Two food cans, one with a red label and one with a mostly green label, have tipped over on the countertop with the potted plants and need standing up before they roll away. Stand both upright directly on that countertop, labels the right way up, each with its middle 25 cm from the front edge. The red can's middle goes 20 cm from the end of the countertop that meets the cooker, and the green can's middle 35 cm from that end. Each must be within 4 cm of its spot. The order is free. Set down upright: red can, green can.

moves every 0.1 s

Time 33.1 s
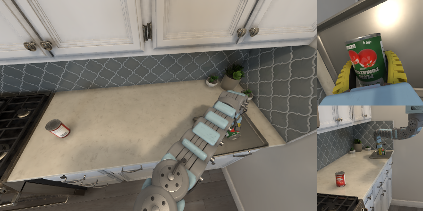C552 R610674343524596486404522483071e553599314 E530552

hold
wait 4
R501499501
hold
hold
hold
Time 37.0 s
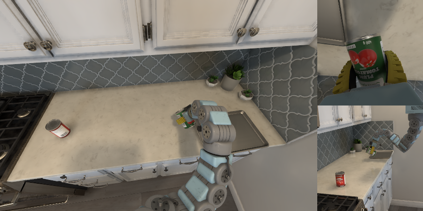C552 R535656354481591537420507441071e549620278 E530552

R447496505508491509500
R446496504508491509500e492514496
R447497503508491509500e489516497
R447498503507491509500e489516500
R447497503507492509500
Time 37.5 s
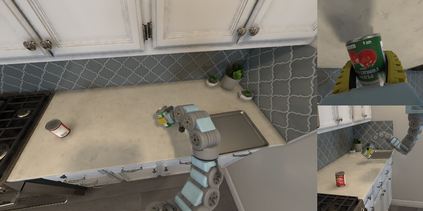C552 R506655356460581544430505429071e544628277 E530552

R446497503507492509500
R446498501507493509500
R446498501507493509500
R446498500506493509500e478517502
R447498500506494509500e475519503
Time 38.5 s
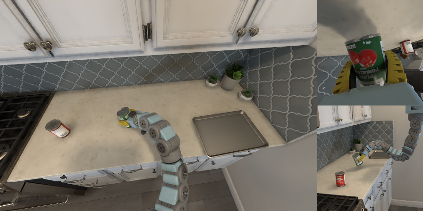C552 R447656354428553546447502415071e517649280 E530552

R447500496505497508500e470515499
R447500496505497509500e471515498
R447500496505498509500e469515497
R447500495505498508500e467515497
R447500495504499508500e466514496
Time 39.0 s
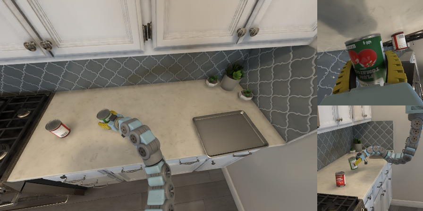C552 R418656351419537545452501412071e500657279 E530552

R448502494504499508500e465515495
R448502493504499508500e465514494
R448502493504500508500e464514493
R451501493504501507500e465512492
R461501494503501506500e472509493
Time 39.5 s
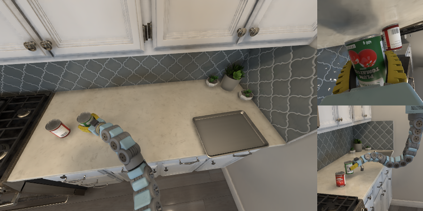C552 R390658348414522546453500412071e481665277 E530552

R472501496502501504500e479506495
R481500498502501503500e485504497
R487499498
hold
hold
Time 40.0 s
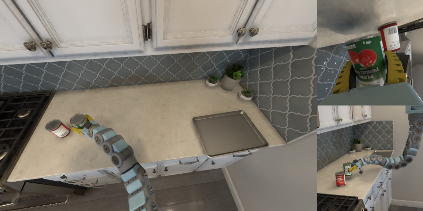C552 R383659346414518548452500412071e474667275 E530552

hold
R500507502
R499516502500499501500
R500517501
R501514501
R500509500
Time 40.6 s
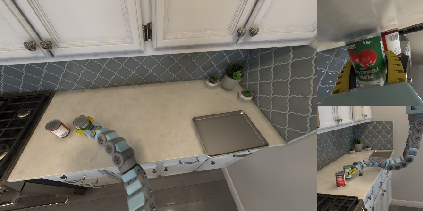C552 R383665347413517547453500412071e473670273 E530552

R499504500
hold
hold
hold
R500500500500500500516
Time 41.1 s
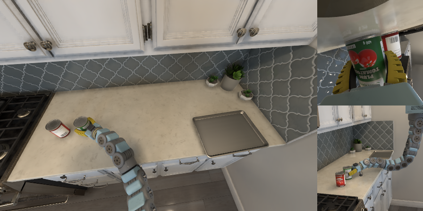C552 R383667347413517547453500412071e473671273 E530552

hold
hold
hold
R502499499
R511494494
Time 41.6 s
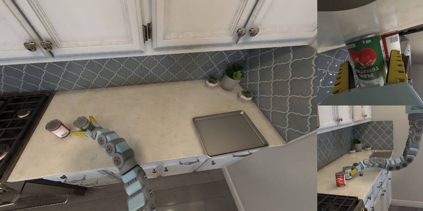C552 R384666346413517547452500412092e473671273 E530552

R523490487e524498491
R532487482e533497488
R537485479500500500500e535497484
R538484478e534497481
R537483479e532496482
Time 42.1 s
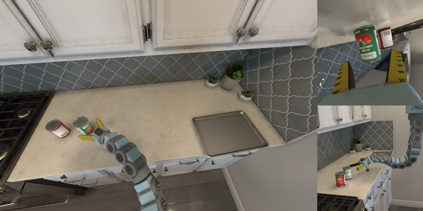C552 R402658336414517548451500413092e489669265 E530552

R532487483e527497484
R525490485e520498487
R516492490
R511494494500500500500
R506497498
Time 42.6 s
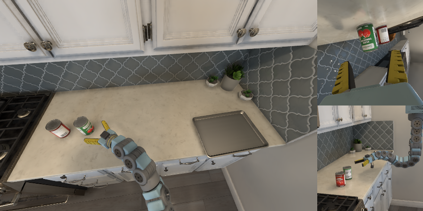C552 R412653330414517548451500413092e499668258 E530552

R502500499
hold
hold
hold
hold
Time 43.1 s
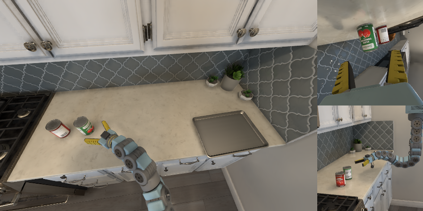C552 R413653330414517548451500413092e500668258 E530552

hold
hold
hold
hold
hold
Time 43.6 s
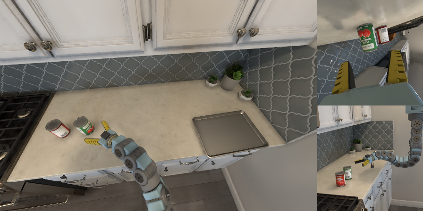C552 R413653330414517548451500413092e500668258 E530552

done
